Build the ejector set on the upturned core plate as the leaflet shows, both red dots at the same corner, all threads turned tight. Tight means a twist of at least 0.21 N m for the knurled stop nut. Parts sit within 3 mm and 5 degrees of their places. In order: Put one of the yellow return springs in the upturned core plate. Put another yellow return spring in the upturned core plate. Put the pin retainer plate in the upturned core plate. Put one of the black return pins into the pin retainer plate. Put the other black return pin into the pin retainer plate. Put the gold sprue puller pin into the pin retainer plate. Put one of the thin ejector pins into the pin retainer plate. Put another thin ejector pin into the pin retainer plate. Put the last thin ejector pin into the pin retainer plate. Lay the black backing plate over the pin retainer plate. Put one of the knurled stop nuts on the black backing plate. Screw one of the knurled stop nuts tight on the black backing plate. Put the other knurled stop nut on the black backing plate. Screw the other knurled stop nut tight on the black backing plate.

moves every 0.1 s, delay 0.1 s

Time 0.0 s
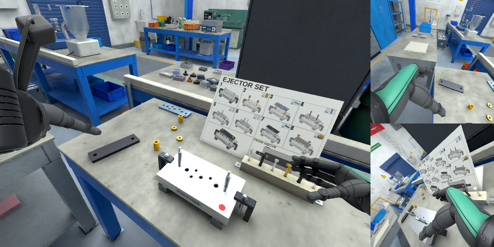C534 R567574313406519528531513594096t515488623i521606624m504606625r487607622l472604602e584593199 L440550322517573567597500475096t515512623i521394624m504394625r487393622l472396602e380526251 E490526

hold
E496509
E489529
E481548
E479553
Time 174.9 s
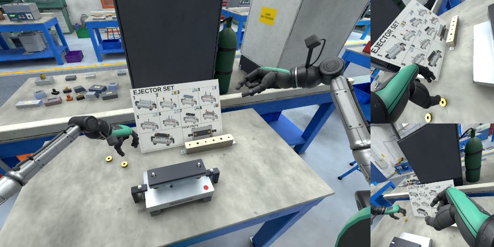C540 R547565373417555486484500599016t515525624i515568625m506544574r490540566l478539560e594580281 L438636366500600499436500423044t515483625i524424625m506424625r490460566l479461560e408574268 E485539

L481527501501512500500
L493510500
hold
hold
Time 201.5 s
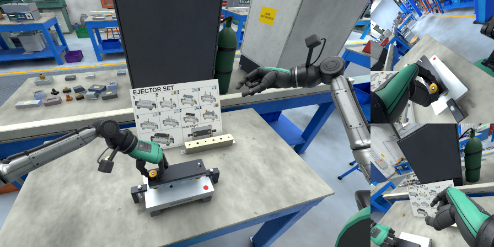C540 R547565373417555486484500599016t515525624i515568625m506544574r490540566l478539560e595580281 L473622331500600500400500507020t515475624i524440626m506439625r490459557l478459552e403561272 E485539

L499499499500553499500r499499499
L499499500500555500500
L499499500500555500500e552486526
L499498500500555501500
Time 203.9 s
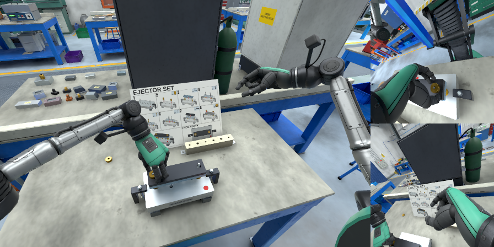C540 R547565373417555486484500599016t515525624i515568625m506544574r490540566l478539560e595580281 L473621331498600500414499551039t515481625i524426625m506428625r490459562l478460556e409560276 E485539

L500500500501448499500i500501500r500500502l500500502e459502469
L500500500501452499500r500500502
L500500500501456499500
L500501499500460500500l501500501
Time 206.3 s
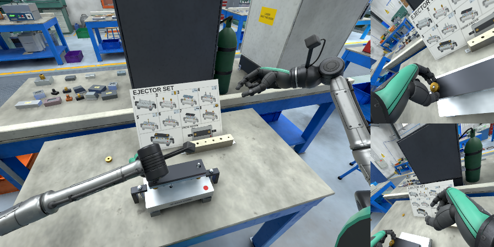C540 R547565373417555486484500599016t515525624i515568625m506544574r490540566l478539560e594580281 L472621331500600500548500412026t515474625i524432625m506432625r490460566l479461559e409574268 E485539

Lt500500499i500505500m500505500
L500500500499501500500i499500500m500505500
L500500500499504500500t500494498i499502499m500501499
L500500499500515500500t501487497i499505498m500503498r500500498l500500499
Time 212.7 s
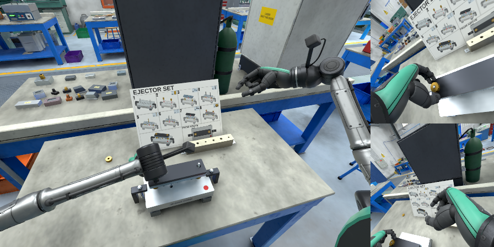C540 R547565373417555486484500599016t515525624i515568625m506544574r490540566l478539560e594580281 L472621331500600500547500412036t515479624i524428625m506428625r490460566l479461559e407572268 E485539

Li500505500m500506500
Lt499496500i500505500m500506500
Li500505500m500506500
Lt500496500i499500500m500506500
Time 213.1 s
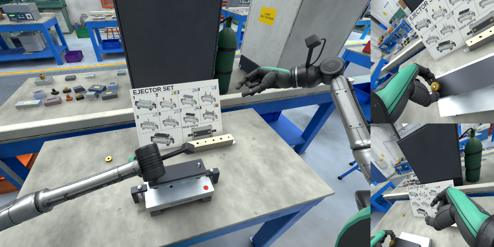C540 R547565373417555486484500599016t515525624i515568625m506544574r490540566l478539560e595580281 L471621331500600500545500411023t515473624i524434626m506436626r490460566l479461559e407572268 E485539

L500500500500501500500t500499500i499502500m500501500
L501500499500505500500t501493498i499505498m500503498r500500499
L501500499500515500500t501487497i499508498m500506497r500500497l500500497e487491496
L501500500499528500500t501488497
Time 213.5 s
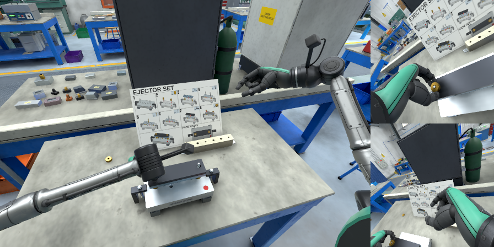C540 R547565373417555486484500599016t515525624i515568625m506544574r490540566l478539560e594580281 L472621331500600500540500408021t515472624i524434626m506438626r490460565l479461559e404571267 E485539

L501500500499541500500t501488497i499508498r500500497
L502500499500549499500r500500497l501500498
L502500498500549499500t501487496i499509498m500507497l501499498e474478487
L502500497499545499500t501486496r500500497l500499498
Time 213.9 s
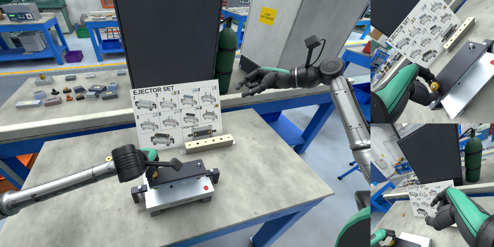C540 R547565373417555486484500599016t515525624i515568625m506544574r490540566l478539560e595580281 L472622331499600500479499402020t515471624i524435626m506438626r490460561l479460555e393563262 E485539

L503500497499541499500t501485496i499510497m499509496l500500498
L503500497499537498500r500499497l500500498
L502500497499534498500l500499498
L502500496499532499500
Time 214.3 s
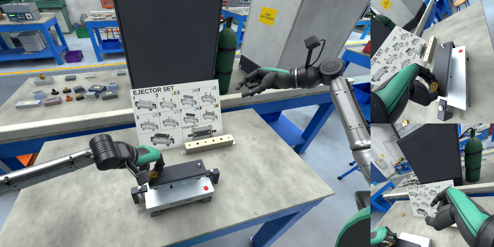C540 R547565373417555486484500599016t515525624i515568625m506544574r490540566l478539560e595580280 L472622331499600500428499431019t513471624i524436625m505437625r490459558l479460553e391557262 E485539

L502500496499532499500t504485496r499499498l500499499
L502499496499534499500
L502499495499539500500
L502500495499543500500r500498499l500500499
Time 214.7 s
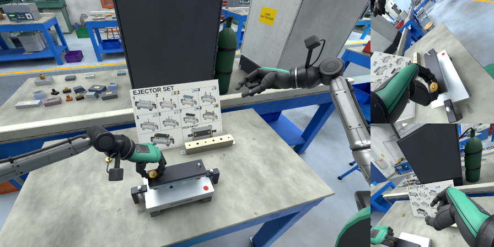C540 R547565373417555486484500599016t515525624i515568625m506544574r490540566l478539560e595580280 L472622331500600500404500473019t514471624i524436625m505437625r490458556l478458551e395557266 E485539

L502499495499548500500
L501499494498552500500e537500529
L501499494498554500500e544495531
L500499495498555500500e549493529
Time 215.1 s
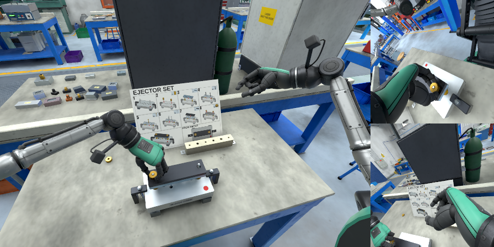C540 R547565373417555486484500599016t515525624i515568625m506544574r490540566l478539560e595580280 L472622331500600501410499543019t513472624i524437625m505438625r490457556l478458551e410558277 E485539

L499499495499556500500t505483495i498506498m501507497e552492526
L498499495499556501500e551492520
L498499495499556502500e547491515
L498499496499552502500e538491510
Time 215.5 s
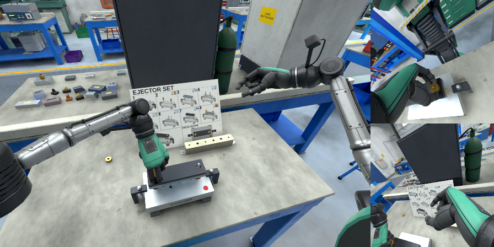C540 R547565373417555486484500599016t515525624i515568625m506544574r490540566l478539560e594580280 L472622330501600501470499596020t514473624i523438625m506439625r490457556l478458551e430554286 E485539

L497498496498533502500
hold
Li499505499m500504499
L497499497499500501500
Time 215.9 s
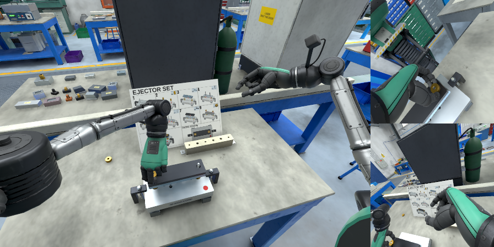C540 R547565373417555486484500599016t515525624i515568625m506544574r490540566l478539560e594580280 L472622330501600500510500600020t516474625i523438625m506440624r490457556l478458551e436552287 E485539

hold
hold
L498499497500498501500t501486496i500504499m500504498
L498499497500495501500t500495499i500501499m500501499
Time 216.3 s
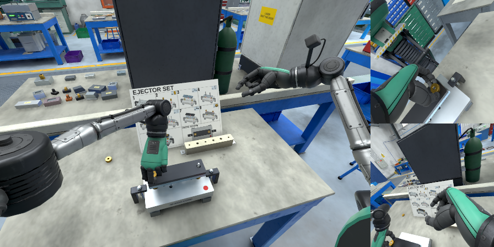C540 R547565373417555486484500599016t515525624i515568625m506544574r490540566l478539560e594580280 L472622330501600500510500600020t515474625i523438625m506440625r490457556l478458551e436552287 E485539

L498499497499489501500t500501500i500499500m500499500
L498499497499482501500t501501500m500498500
L499499498500467501500t501501500i500497500m500498500
L500500498500453501500t501501500i500497500m500497500
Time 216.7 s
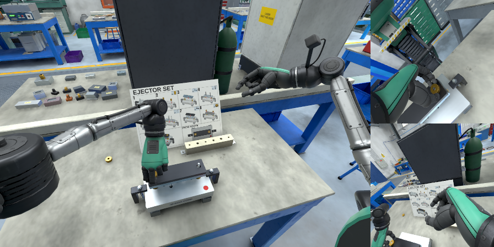C540 R547565373417555486484500599016t515525624i515568625m506544574r490540566l478539560e594580281 L472621330500600500488500599025t514478625i523437625m506438625r490457556l478458551e430554286 E485539

L499500499499446501500t501503499i500494500m500493500r500501501l500501501e454508484
L499499499499444500500t501504499i500493500m500491500r500501502
L500499499500444500500t501502500r500502506l500501504
L500499499500445500500t500499500r500501504e452504471
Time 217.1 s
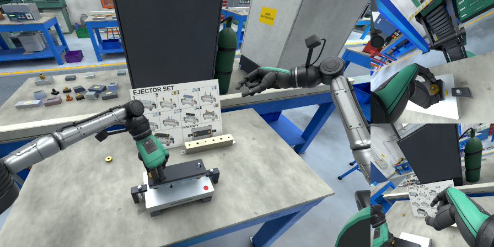C540 R547565373417555486484500599016t515525624i515568625m506544574r490540566l478539560e595580281 L472622330499600500421499561036t515481624i523430625m506430625r490458557l478459552e410558278 E485539

L500499499500447499500r500501506l501501506
L500499500500450499500t500498500r500501505
L500500500499454499500l501501504e472494478
L500500500500458499500
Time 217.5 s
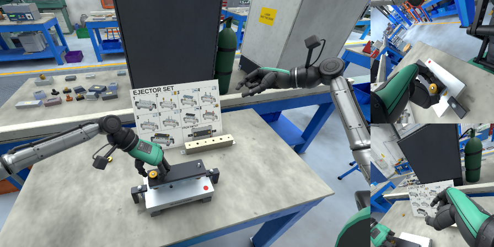C540 R547565373417555486484500599016t515525624i515568625m506544574r490540566l478539560e594580281 L472622331499600500400499490036t515479624i523428625m506428625r490460565l478461558e395557268 E485539

L500500500500462500500r500500501
L500500500500464500500
L500500500500465500500
L500500500500465500500
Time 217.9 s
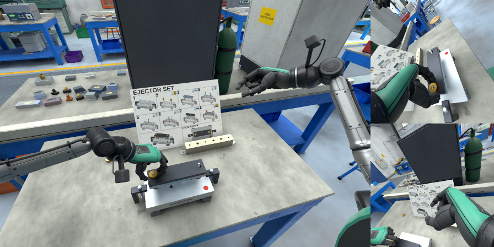C540 R547565373417555486484500599016t515525624i515568625m506544574r490540566l478539560e594580281 L472622331500600499421499439035t515479624i523428625m506428625r490460566l479461559e390555263 E485539

L500500500500462501500
L499499501501459501500
L499499501501454501500
L499500500501449501500
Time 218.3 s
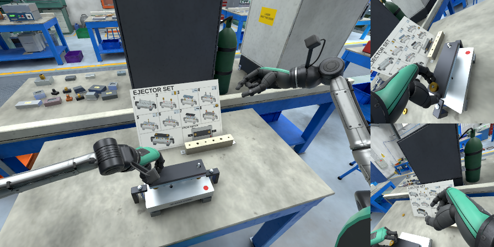C540 R547565373417555486484500599016t515525624i515568625m506544574r490540566l478539560e594580281 L472622331500600499467499405035t515479624i523428625m506428625r490460566l479461559e393561263 E485539

L499500500500446501500e531521518
L499500500500449501500
L500499500500467501500
hold
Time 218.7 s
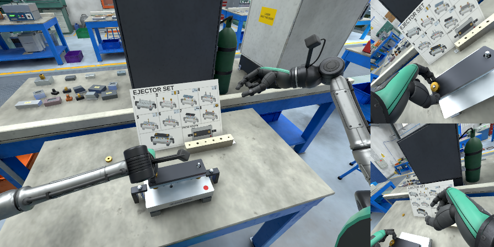C540 R547565373417555486484500599016t515525624i515568625m506544574r490540566l478539560e594580281 L472621331501600500539500408035t515479624i523428625m506428625r490460566l479461559e405569269 E485539

hold
hold
L499500499500500501500
Lt500498500i500501500m500502500
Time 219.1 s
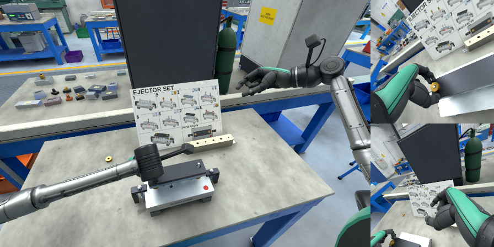C540 R547565373417555486484500599016t515525624i515568625m506544574r490540566l478539560e595580281 L472621331500600500543500410035t515479624i523428625m506428625r490460566l479461559e406569269 E485539

L501500500500501500500t500495500i500503500m500504500
L501500500500503500500
Lt500496500i500503500m500504500
Lt500496500i500503500m500504500
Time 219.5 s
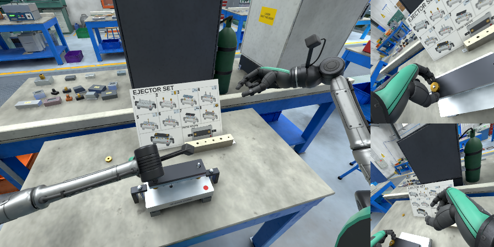C540 R547565373417555486484500599016t515525624i515568625m506544574r490540566l478539560e594580281 L472621331500600500541500409028t515474624i523431625m506432625r490460566l479461559e405569269 E485539

Li500503500m500504500
Lt499496500i500503500m500504500
L500500500500501500500t499501500i500498500m500504500
L500500500500504500500t500498499i501500500m500501500
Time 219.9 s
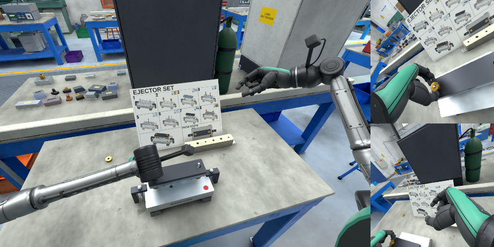C540 R547565373417555486484500599016t515525624i515568625m506544574r490540566l478539560e594580281 L472621331500600500541500409023t515472625i523433625m506436625r490460566l479461559e405569269 E485539

L500500500499515500500t501490497i500503499m500503498r500500498l500500499
L501500500499528500500t501486497i499506499m500504498r500500497l501500497e480488491
L501500500500540499500t500493499i499503500m500502499r500500497
L501500500500548499500t500492498m500503499r500500497l501499497
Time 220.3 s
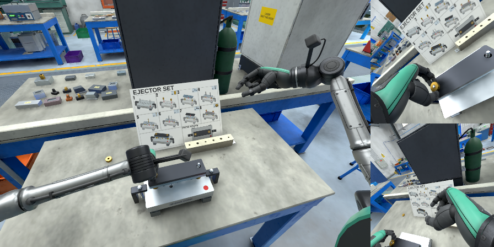C540 R547565373417555486484500599016t515525624i515568625m506544574r490540566l478539560e594580281 L472622331499600499512499401021t515471624i524434625m506436625r490460564l479461557e398565266 E485539

L502500499500548499500t501490497i500504499m500505498r500500497e477478489
L502500499500544499500t501488497i500505498m500506498r500500497l500500498
L503500498499539499500t501488496i499506498m500507497r500500497l500500498
L503500498499535499500t502486496i499507498m500508497l500500498
